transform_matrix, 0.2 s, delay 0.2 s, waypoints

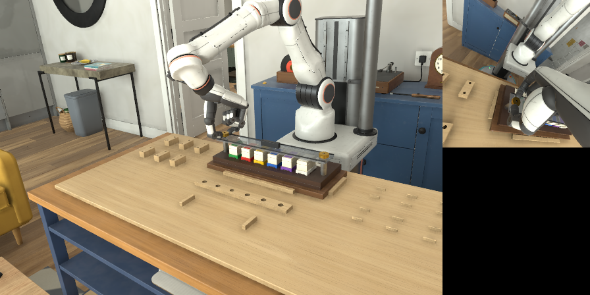R 498 -91 939, -1 -1 -100, -96 27 0, 9, tips 25 45 155, 26 85 156, 9 64 89, -15 61 79, -31 60 72. Base. Camera 1372 619 1358, -71 -60 -37, -62 78 -7
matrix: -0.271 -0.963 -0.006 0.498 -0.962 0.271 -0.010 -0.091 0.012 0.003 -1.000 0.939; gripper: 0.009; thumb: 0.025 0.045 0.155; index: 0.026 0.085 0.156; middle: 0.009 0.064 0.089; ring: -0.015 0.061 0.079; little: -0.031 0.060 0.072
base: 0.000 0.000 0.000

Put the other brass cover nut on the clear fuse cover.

matrix: -0.785 -0.620 -0.001 0.501 -0.620 0.785 0.000 -0.091 0.001 0.000 -1.000 0.942; gripper: 0.000; thumb: 0.025 0.046 0.155; index: 0.026 0.084 0.155; middle: 0.009 0.064 0.090; ring: -0.015 0.062 0.079; little: -0.030 0.060 0.072
